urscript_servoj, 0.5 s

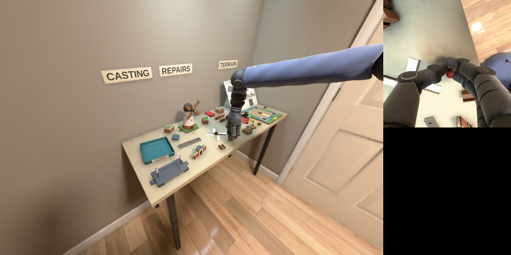R joints 120 37 -123 99 -73 21 -41, 802 -260 35, 1 0 -100, -99 -16 -1, 0, tips 0 -9 177, 15 5 177, -15 21 178. Torso joints 491. Base. Head -1 31. Camera 146 -6 510, 85 -1 -53, -1 -100 0
servoj([2.0954, 0.6410, -2.1387, 1.7284, -1.2694, 0.3605, -0.7081])
rq_move(255)
set_thumb([0.000, -0.009, 0.177])
set_index([0.015, 0.005, 0.177])
set_middle([-0.015, 0.021, 0.178])
set_torso([0.491])
set_base([0.000, 0.000, 0.0000])
set_head([-0.0137, 0.5492])

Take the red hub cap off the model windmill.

servoj([2.0858, 0.6365, -2.1443, 1.7294, -1.2629, 0.3487, -0.7076])
set_thumb([0.000, -0.005, 0.175])
set_index([0.015, 0.006, 0.176])
set_middle([-0.015, 0.015, 0.176])
set_base([0.000, 0.000, 0.0006])
